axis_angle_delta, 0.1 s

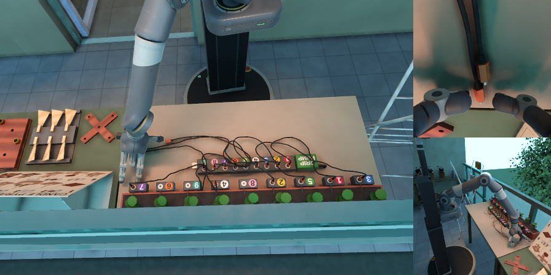R 514 -483 16, -3 -35 -94, 99 -13 2, 23, tips 0 -24 157, 30 125 157, 0 22 160, -30 125 156. Base. Camera 959 -177 1009, -42 0 -91, 14 99 -7

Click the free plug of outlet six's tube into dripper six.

position: 0.0 0.0 -1.0; rotation: 0.00 -0.02 -1.00 1.9; gripper: 2.3; thumb: 0.0 -0.1 0.1; middle: 0.0 0.0 0.1; ring: 0.0 0.1 0.0
base: 0.0 0.0 0.0
